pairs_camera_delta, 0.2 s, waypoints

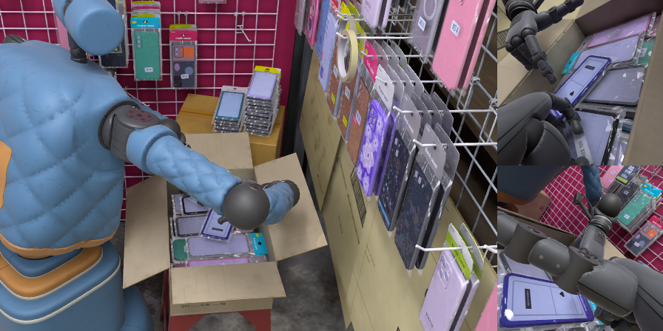R -30 127 1633, -23 63 74, -61 -69 39, 44, tips 125 10 37, 29 101 125, 6 41 65, -13 37 59. L -158 101 1734, -6 80 59, -87 -33 37, 16, tips 17 -24 107, 26 -69 109, 6 -44 75, -13 -40 67. Camera 1684, 6 -80 -60

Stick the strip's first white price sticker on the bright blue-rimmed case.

R: position x=+0 y=+0 z=+0 grip=+1 thumb thumb_x=+0 thumb_y=+0 thumb_z=+0 index index_x=+0 index_y=+0 index_z=+0 middle middle_x=+0 middle_y=+0 middle_z=+0 ring ring_x=+0 ring_y=+0 ring_z=+0 | L: position x=-2 y=+4 z=+5 rotation rx=+0.3 ry=-0.3 rz=+0.3 grip=-1 thumb thumb_x=+0 thumb_y=-1 thumb_z=+0 index index_x=+0 index_y=+1 index_z=-1 middle middle_x=+0 middle_y=+0 middle_z=-2 ring ring_x=+0 ring_y=+0 ring_z=-2
